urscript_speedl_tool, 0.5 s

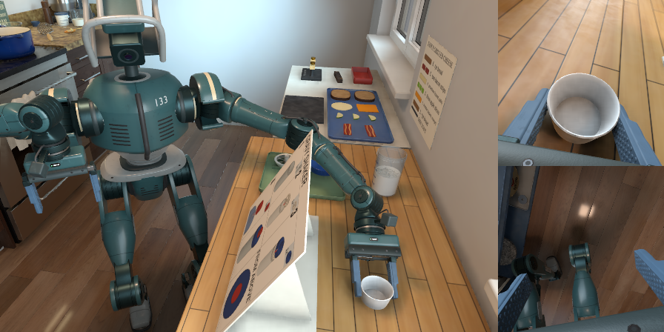R -399 488 655, 0 100 0, -93 0 -36, 110. L 271 622 521, -6 50 -86, -100 0 7, 63. Base. Camera 643, 0 52 86, 100 -1 0

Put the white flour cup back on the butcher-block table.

speedl(in_tool([0.000, 0.000, 0.000, 0.00, 0.00, 0.00]), a=5) # right
rq_move(0) # right
speedl(in_tool([-0.002, 0.000, -0.002, 0.00, 0.00, 0.00]), a=5) # left
rq_move(24) # left
set_base([0.000, 0.000, 0.000])
